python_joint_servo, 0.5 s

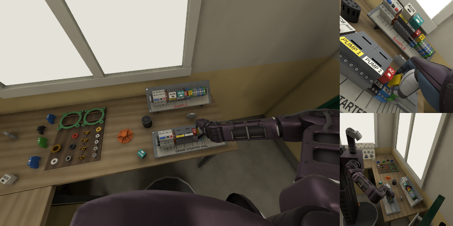R joints 75 46 -124 118 11 -54 94, 423 -124 64, 1 -2 -100, 96 28 0, 13, tips 7 19 103, 13 52 104, 5 38 52, -8 36 48, -18 35 43. Torso joints 715. Base. Camera 120 3 664, 56 5 -83, 8 -100 0
arm.servo_j([1.317, 0.809, -2.156, 2.058, 0.197, -0.936, 1.643])
arm.gripper.move(0.013)
arm.move_thumb(0.007, 0.019, 0.103)
arm.move_index(0.013, 0.052, 0.104)
arm.move_middle(0.005, 0.038, 0.052)
arm.move_ring(-0.008, 0.036, 0.048)
arm.move_little(-0.018, 0.035, 0.043)
torso.move(0.715)
base.move(0.000, 0.000, 0.000)

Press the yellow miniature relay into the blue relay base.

arm.servo_j([1.315, 0.810, -2.154, 2.065, 0.197, -0.939, 1.641])
arm.gripper.move(0.000)
arm.move_thumb(0.016, 0.055, 0.089)
arm.move_index(0.019, 0.022, 0.088)
arm.move_middle(0.005, 0.038, 0.053)
arm.move_ring(-0.008, 0.035, 0.048)
